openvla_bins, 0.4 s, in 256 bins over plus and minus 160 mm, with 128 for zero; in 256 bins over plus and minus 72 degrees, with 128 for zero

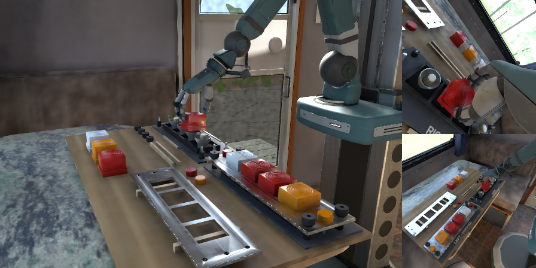R -22 -55 1069, -14 90 41, -90 6 -43, 51, tips 15 14 124, 23 79 125, 6 79 125. Base. Camera 681, 0 -95 -30

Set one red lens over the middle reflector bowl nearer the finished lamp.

127 140 131 128 128 128 95 128 128 128 128 128 128 128 128 128 128 128 128
